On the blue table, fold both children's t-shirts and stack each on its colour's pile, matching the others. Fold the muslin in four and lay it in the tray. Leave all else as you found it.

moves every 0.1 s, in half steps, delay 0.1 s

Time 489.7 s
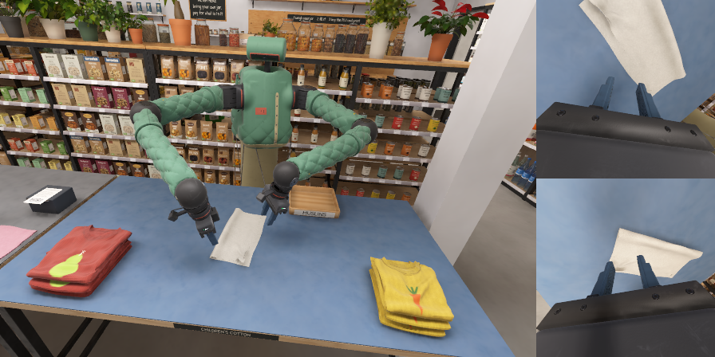C529 R462654414522595519470488595040e379573508 L507652437475596511458479588040e608586521

R489512511497530492500 L480502458487528499500e425510477
R493512510497528492500e484524507 L477502461490526499500e428506482
R497512509496528493500 L480504461489528500500
R499518510496526496500 L478510462489528500500
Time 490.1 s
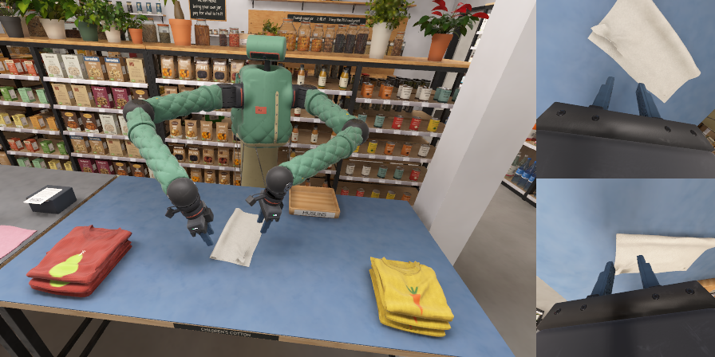C529 R460656415531594512488491599040e372574512 L502653429477597509475486596040e600585519

R503512506497522497500 L476512462492528500500
R506520506496518499500 L473524465494528500500
R506524506497518500500 L469536466493530501500
R509522506497516500500 L470538473492526500500
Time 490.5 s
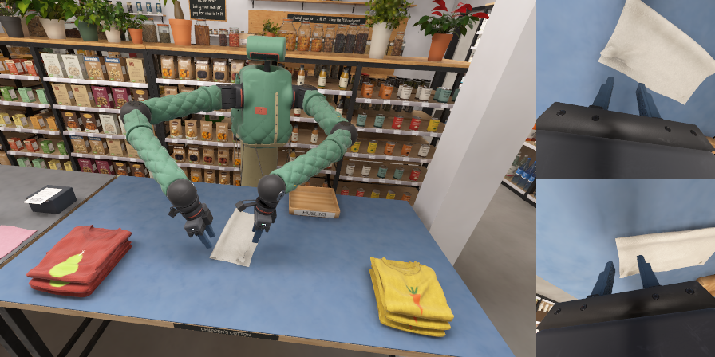C529 R460661416534594503505494600040e368577515 L497657420479597508496491600040e587589516

R510520504497514500500 L474538478493522499500
R509516506497510500500 L479532482494518500500
R507512504499508501500 L482526487497514500500
R506506503499506501500 L490514493497508500500
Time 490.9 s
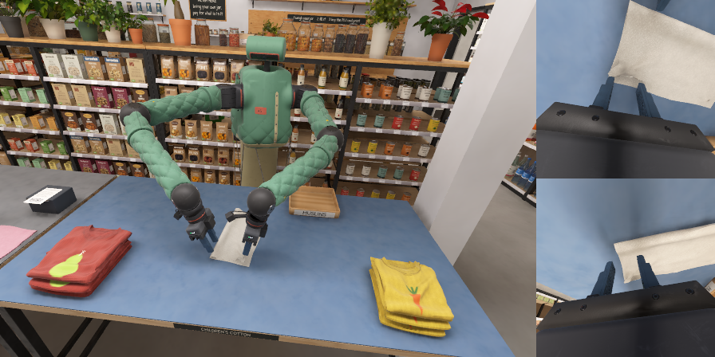C529 R461667417535594498515496599040e367578515 L491666414480598508514495599040e573594515

R506502503 L494506497497506500500
R503500503500502500500
hold
L501496501
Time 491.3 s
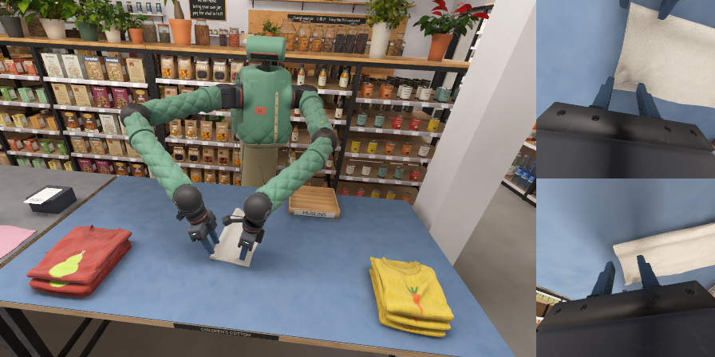C529 R462669417534594497519496598040e367579515 L489669412480598508519496598040e569596515

hold
hold
hold
hold
R503494503
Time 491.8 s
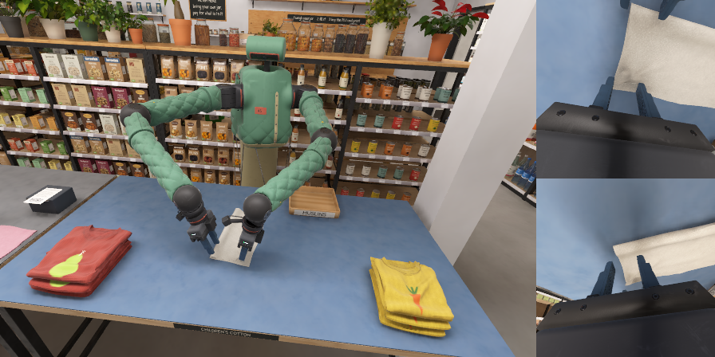C529 R462669417534594497519496598040e367579515 L489669412480598507519496598040e568596515

hold
R503494503
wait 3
R501500504 L500498503
R501504504 L497502503
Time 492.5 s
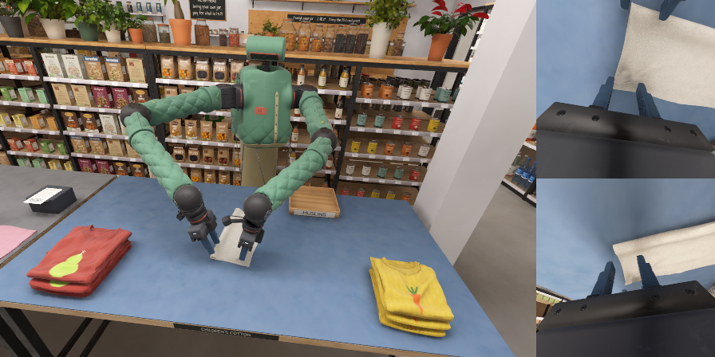C529 R462668417534594497519496598040e367579515 L489669412480598507519496598040e568596515

R499508504500500497500 L496508501501500501500
R499512504 L496512501
R499514504501500499500 L497514503501500501500
R501514504501500499500 L496514504501500501500
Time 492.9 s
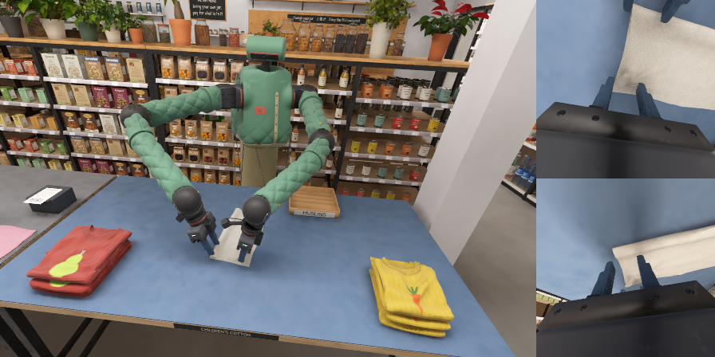C529 R462671418536593497518496598040e367581515 L487671411480598508519495598040e565598515

R501514504 L499514504e443514503
R501514504 L501514504
R503514503 L503512503
R501514501e524518484 L503514506
